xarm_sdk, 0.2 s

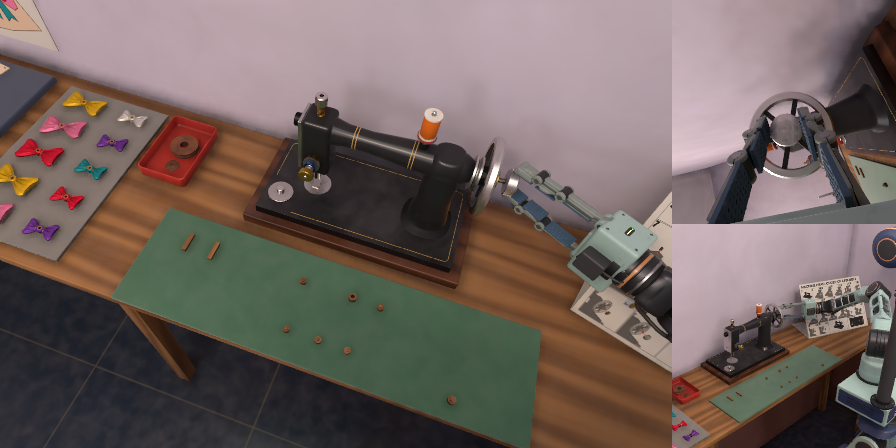R 665 -144 190, 55 84 -5, -10 0 -100, 39. Base. Camera 143 31 750, 53 12 -84, 30 -95 6
arm.set_servo_cartesian([664.7, -143.6, 190.0, -92.9, 4.7, -33.4])
arm.set_gripper_position(239)
base.move(0.0, 0.0, 0.0)

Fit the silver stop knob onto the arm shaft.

arm.set_servo_cartesian([664.5, -135.0, 190.0, -92.7, 4.7, -32.9])
arm.set_gripper_position(0)
